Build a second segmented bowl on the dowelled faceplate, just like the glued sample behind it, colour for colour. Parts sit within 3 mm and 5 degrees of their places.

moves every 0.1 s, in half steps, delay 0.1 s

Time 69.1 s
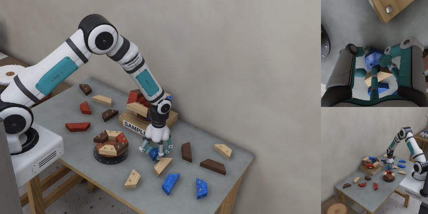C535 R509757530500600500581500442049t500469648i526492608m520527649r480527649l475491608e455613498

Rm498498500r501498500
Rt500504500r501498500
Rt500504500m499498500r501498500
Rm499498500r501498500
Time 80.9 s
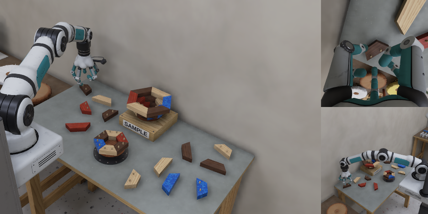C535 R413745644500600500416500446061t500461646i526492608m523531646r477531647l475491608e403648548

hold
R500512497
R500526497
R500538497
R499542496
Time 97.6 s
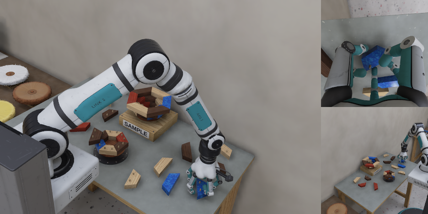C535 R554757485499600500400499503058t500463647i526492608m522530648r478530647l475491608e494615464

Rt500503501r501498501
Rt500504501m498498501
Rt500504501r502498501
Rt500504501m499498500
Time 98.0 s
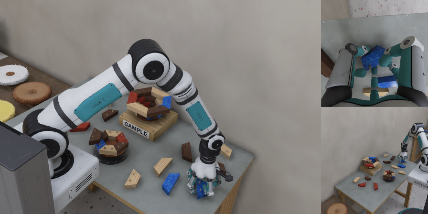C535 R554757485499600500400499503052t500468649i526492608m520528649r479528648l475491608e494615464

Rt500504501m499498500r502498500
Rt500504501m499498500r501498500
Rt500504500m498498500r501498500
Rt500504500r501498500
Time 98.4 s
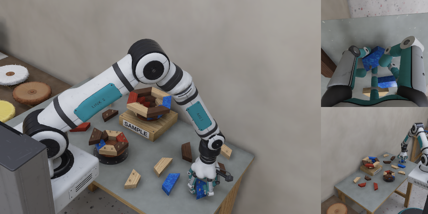C535 R554757485499600500400499503046t500472650i526492608m519526649r481526649l475491608e494615464

R499496498t500504500
R499490498t500504500m499498500r501498500
R499482498t500504500
R497470500t500504500
R494460499
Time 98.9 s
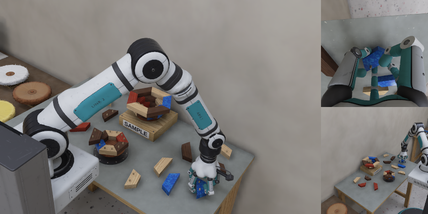C535 R554756485500600500400500503045t500473651i526492608m519527650r481526650l475491608e493614464

R478456504502496499500t500504500
R459456509502490499500
R437456516500484500500
R420458521498480501500
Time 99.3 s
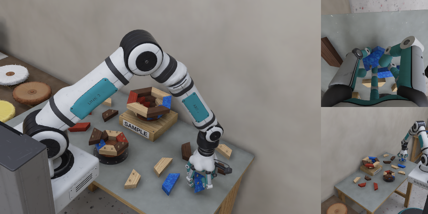C535 R550747486500600500400500499045t500474653i526492608m519527650r481526650l475491608e488607463

R405462524500474500500
R395464527500472500500
R386464529500470500500
R380466531500466500500
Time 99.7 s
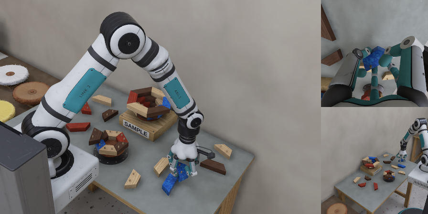C535 R531739491501600500402501482045t500474653i526492608m519527650r481527650l475491608e474596464

R374468533500464500500
R371472535500464503500
R371476535500464503500
R370478534500464503500
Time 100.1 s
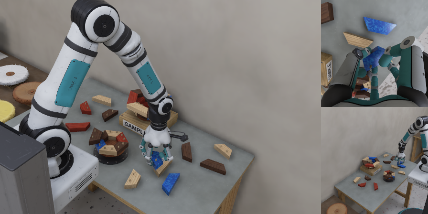C535 R505733498501600500410501457045t500474653i526492608m519527650r481527650l475491608e457587463

R373480534501464502500
R377484533501466502500
R386490532500468503500
R393494531500470503500
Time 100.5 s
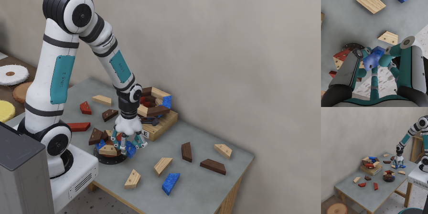C535 R478729506502600500424501435045t500474653i526492608m519527650r481527650l475491608e442582461

R406498529501472502500
R418504525502476503500
R436510521502482503500
R453516518500486503500
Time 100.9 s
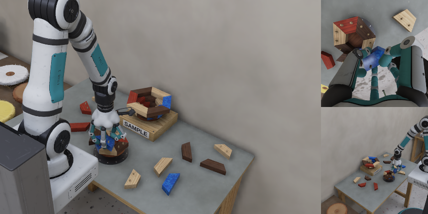C535 R457729512502600500439501421045t500474653i526492608m519527650r481527650l475491608e435581461

R477524513
R496530508501498502500
R504526505
R504518502
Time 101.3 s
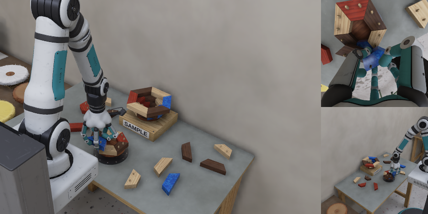C535 R451734515501600499444500417045t500474653i526492608m519527650r481527650l475491608e435583468

R502508499
R502502499
hold
hold
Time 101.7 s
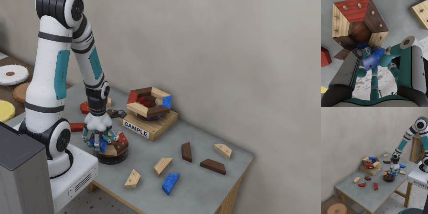C535 R451737516501600500444500417045t500474653i526492608m519527650r481527650l475491608e436584471

hold
hold
R502498496
R504498495
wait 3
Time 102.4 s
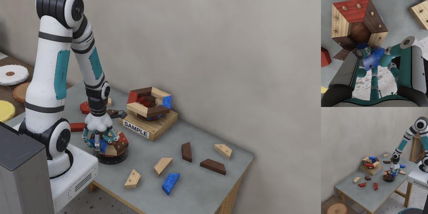C535 R451737516501600500444500417045t500474653i526492608m519527650r481527650l475491608e436584471

R504498502
R509498506500498500500
R508500504
R503502500
R500506497
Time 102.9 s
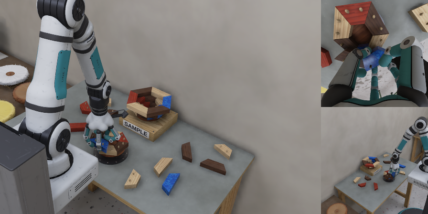C535 R452737517501600500445500417045t500474653i526492608m519527650r481527650l475491608e437584472

R500508497
hold
hold
hold
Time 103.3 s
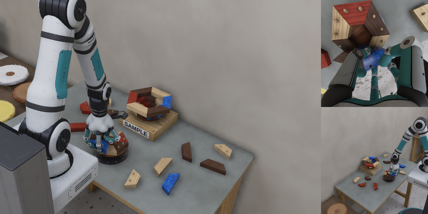C535 R452738517501600500445500417045t500474653i526492608m519527650r481527650l475491608e437585473

R500502497
R500504497
R502506499
R502504499
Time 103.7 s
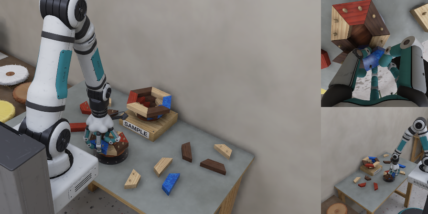C535 R452739517501600500445500417045t500474653i526492608m519527650r481527650l475491608e437585474

hold
hold
Rt500497500m502503500r498502500
hold
Rt500497500
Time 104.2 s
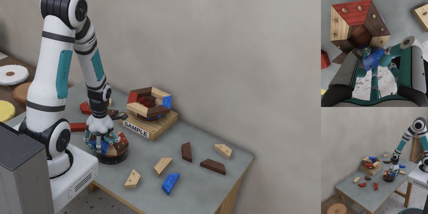C535 R452740517501600500445500417047t500473653i526492608m519528650r481528650l475491608e438585474

R500500497t500497500m501501500r498502500
Rt500497499m502502499
Rt500497499r499502499
Rt500497499r499502499
Rt500497499m502502499r498502499
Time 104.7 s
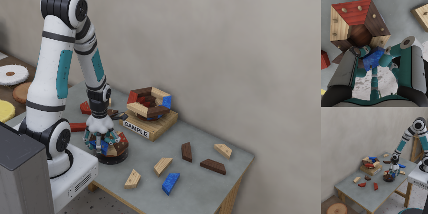C535 R452740517501600500445500417054t500469652i526492608m521530649r479530650l475491608e438585475

Rt500497499
Rt500497499m502502499r498502499
Rt500497499m501501499
Rt500497499
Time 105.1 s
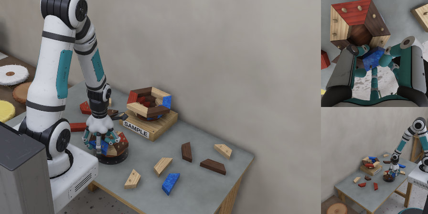C535 R452740517501600500445500417060t500465651i526492608m523532648r477532649l475491608e438585475

Rt500497496m499499499r501499499
R502490496
R502480496r501499499
R500466497
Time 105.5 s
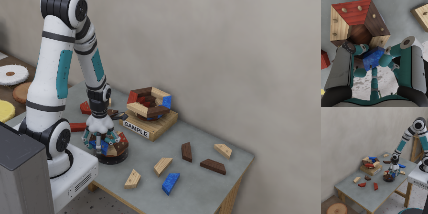C535 R452740517501600500445500417062t500462648i526492608m523532647r477532648l475491608e437585474

R504458495501502502500
R518460487501516502500
R536470475500532500500
R553482464500548500500
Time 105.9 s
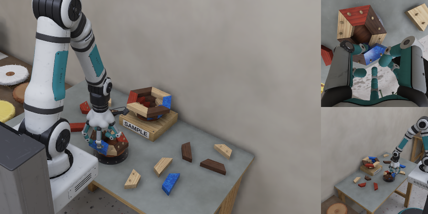C535 R454732516500600501441501419061t500461646i526492608m523532647r477531647l475491608e435582466

R563492457500560500500
R569504452498568501500
R574514449500572500500
R573528447499574498500
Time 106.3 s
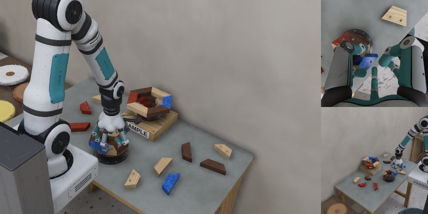C535 R466730507500600501413500450061t500461646i526492608m523532647r477531647l475491608e438581461

R569540445499574498500
R562546450499572498500
R553546454499564498500
R544542462499552498500
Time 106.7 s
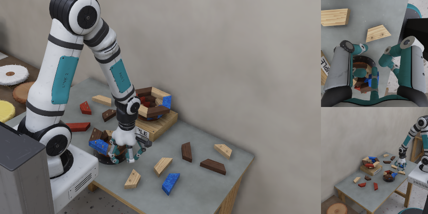C535 R479736498500600501400500495061t500461646i526492608m523532647r477531647l475491608e449584463

R533534470499540498500
R518520484499524498500
R505506494
hold
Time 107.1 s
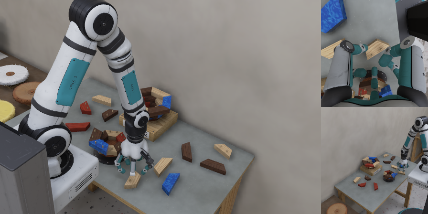C535 R488745491500600500405500532061t500461646i526492608m523532647r477531647l475491608e458588466

hold
hold
hold
hold
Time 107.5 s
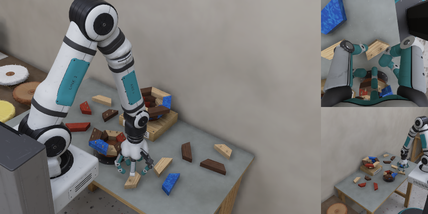C535 R488745491500600500405500532061t500461646i526492608m523532647r477531647l475491608e458588466

hold
R499514498
R499528496502498499500
R499540496501496502500
R499544496
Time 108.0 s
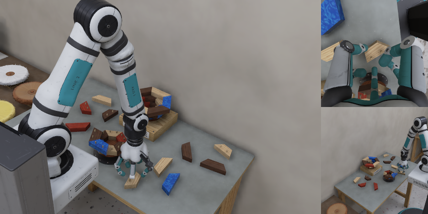C535 R488749490501600500405501531061t500461646i526492608m523532647r477531647l475491608e460589468

R500542497
R500532497
R499518498
hold
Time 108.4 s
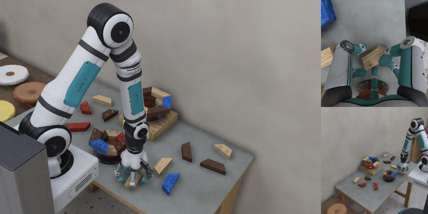C535 R488757490499600500405500530061t500461646i526492608m523532647r477531647l475491608e467595473

hold
hold
Rt500503501m499498501r501498501
hold
Rt500503501
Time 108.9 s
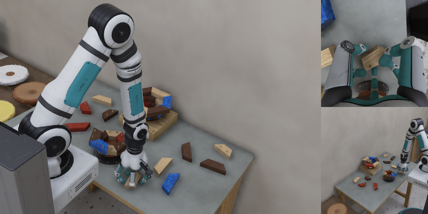C535 R487757490500600500405500530060t500463647i526492608m522531648r478531647l475491608e468596474

Rt500503501m499498501r501498501
Rt500503501m499498501r502498501
Rt500504501
Rt500504501m499498501r502498501
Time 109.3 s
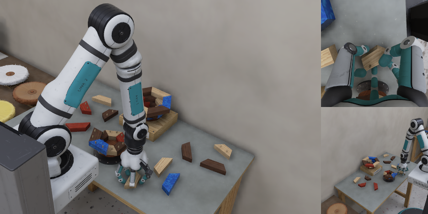C535 R487757490500600500405500530054t500466648i526492608m521529649r479529649l475491608e468596474

Rt500504501m498498501
Rt500504501r501498500
Rt500504501m498498500r501498500
Rt500504500m499498500r501498500
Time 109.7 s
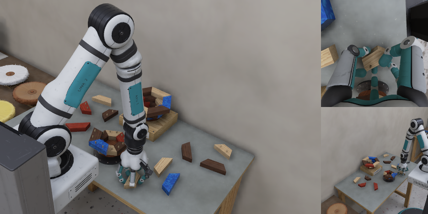C535 R487757490500600500405500530048t500471650i526492608m520527650r481527649l475491608e468596474

Rt500504500m499498500r501498500
R500498497t500504500m499498500
R500492497t500504500r501498500
R499482498t500504500m499498500
R499470498t500504500
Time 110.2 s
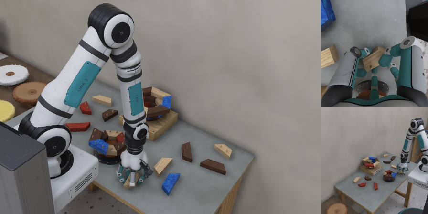C535 R488757490500600500405500530045t500473651i526492608m519527650r481527650l475491608e468596474

R498460501t500504500
R491452512500506500500
R483448528500512500500t500504500
R475446547500518500500
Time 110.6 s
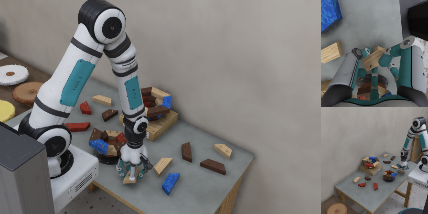C535 R487749491500600500405500532045t500474652i526492608m519527651r481527650l475491608e461590469

R468444560500524500500
R463444571500528500500
R458448577501530502500
R452452582501532502500
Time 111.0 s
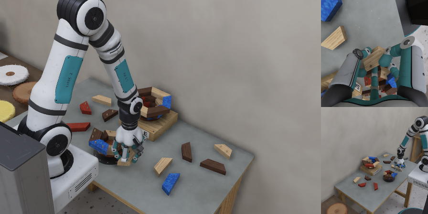C535 R481737504501600500412501547045t500474653i526492608m519527651r481527650l475491608e449585467

R449458584501536502500
R447466586501536502500
R447476586501536502500
R446486581501534502500
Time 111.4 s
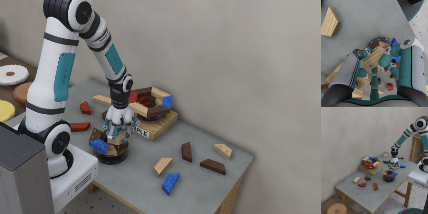C535 R470729522501600500427501568045t500474653i526492608m519527651r481527650l475491608e441584469

R447494576501534502500
R453502566501530502500
R458508557501526502500
R467516545501522502500
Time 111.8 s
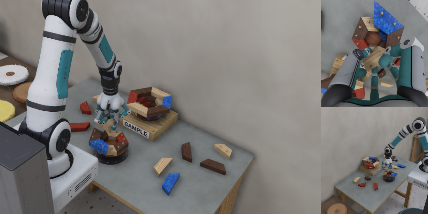C535 R460727537501600500443501582045t500474653i526492608m519527651r481527650l475491608e438586476

R476520531503516500500
R490526513503508500500
R498530497
R502526493
